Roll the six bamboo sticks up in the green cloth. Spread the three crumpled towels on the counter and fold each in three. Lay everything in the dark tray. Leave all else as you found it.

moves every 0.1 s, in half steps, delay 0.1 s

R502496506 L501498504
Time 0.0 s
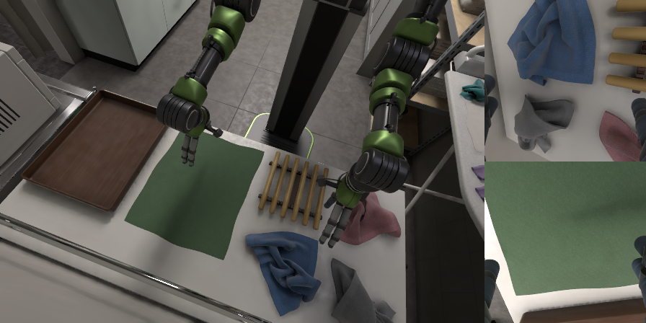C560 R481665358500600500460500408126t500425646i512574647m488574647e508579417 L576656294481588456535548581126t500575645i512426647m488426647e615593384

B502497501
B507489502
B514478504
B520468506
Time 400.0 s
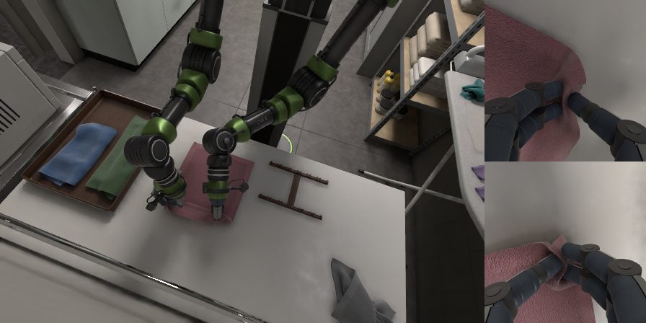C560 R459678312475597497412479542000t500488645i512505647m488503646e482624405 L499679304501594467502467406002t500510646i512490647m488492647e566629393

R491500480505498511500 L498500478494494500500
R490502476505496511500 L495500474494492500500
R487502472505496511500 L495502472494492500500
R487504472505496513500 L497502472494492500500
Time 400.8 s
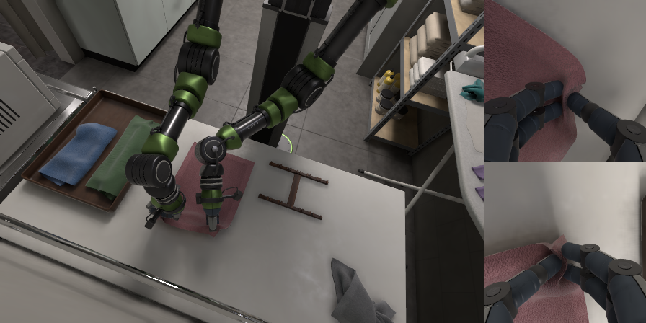C560 R456679303464593502414466538000t500488645i512505647m488503646e482614393 L495680295504592460510460409002t500510646i512490647m488491647e558623387

R488512476505496511500 L500512475491494498500
R488516478504498509500 L500514475
R490520484504500509500 L501520481496494499500
R491522490504500507500 L505522486496494499500
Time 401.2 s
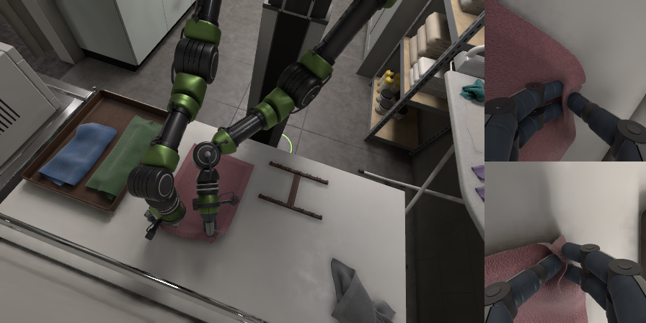C560 R455682298459591504415461536000t500488645i512505647m488503646e482605386 L494683291505590457511456411002t500510646i512490647m488491647e554619384

R495524497503500503500 L507524494
R499522502 L508522498498496499500
R500518506502500501500 L508518500
R501514510e492432461 L508514500500496500500
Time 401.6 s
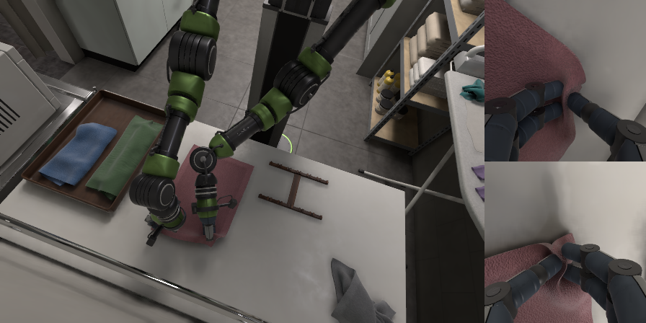C560 R455687297459591505416460536000t500488645i512505647m488503646e481596380 L494687290506589455513455412002t500510646i512490647m488491647e552616382

R501506510e493448473 L508510500
R501504512 L508506500
L508502500
hold
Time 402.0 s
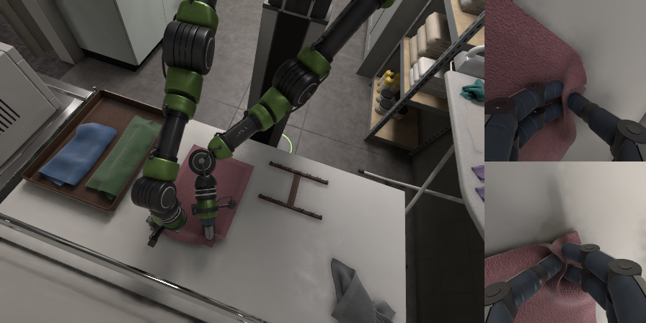C560 R455688297458591506416459536000t500489645i512505647m488503646e480590376 L494689290506589455514455412002t500510646i512490647m488491647e551614381

hold
R496498509t500515493i500489494m500490495 L510498498m500513495
R496496507500500500500t500507496i500497497m500498498e497512511 L509496496t500492495i500506496m500505497
R492496510t500492499i500513499m500514500e497532521 L509494496t500508499i500491499m500490500
R493494512498498499500t500482501i500523500m500524501e500552531 L509492494t500520500i500481500m500480500
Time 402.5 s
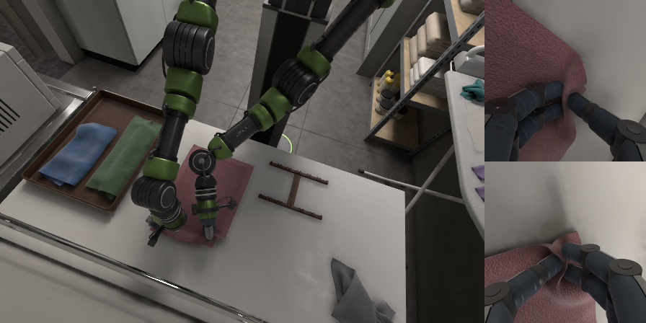C560 R455688297459591506416460536002t500487644i512508647m488505646e480592377 L494688290506589455514455412004t500511645i512489647m488489646e551614381

R491492513t500480501i500524500m500527501e498552533 L509492496t500522500i500480500m500479500
R497490511498498499500t500484501i500517500m500518500e499538527 L505490497i500483500m500482500
R497490511498500499500t500488501i500508500e499528519 L506492499t500507500i500487500m500487500
R499490511498500499500i500502500m500502500e498520515 L505492497t500501500i500490500m500490500
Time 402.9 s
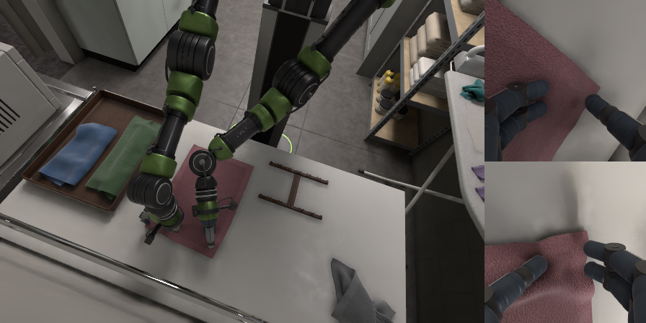C560 R453687298460592504415461536041t500470645i512529647m488529647e480602383 L494687289507589455514455412041t500531645i512473646m488472646e551615381

R498492509498500499500t500494500 L503492497m500492500
R498492509497500497500t500497500 L504492499
R498490507 L504492499m500497500
R498490509497502497500t500501500 L504490501i500499501m500499501
